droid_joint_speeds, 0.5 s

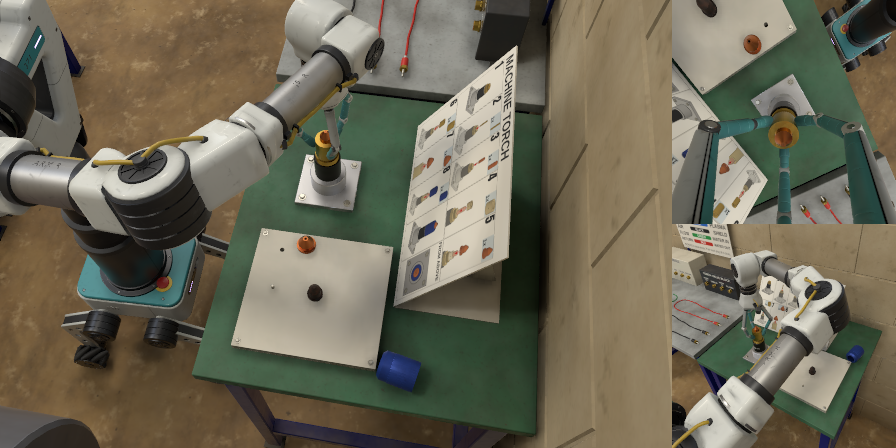R joints 112 18 -105 83 -72 83 126, 543 35 981, 0 0 -100, -44 90 0, 35, tips 0 -24 198, 20 12 199, -21 13 199. Torso joints 309. Camera 670 -634 1912, -8 47 -88, 99 13 -2

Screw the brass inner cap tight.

[-0.01, 0.00, 0.01, -0.01, 0.00, 0.01, 0.00, 0.76, 0.000, -0.042, 0.011, 0.057, 0.028, 0.018, -0.051, 0.035, 0.019, 0.000]
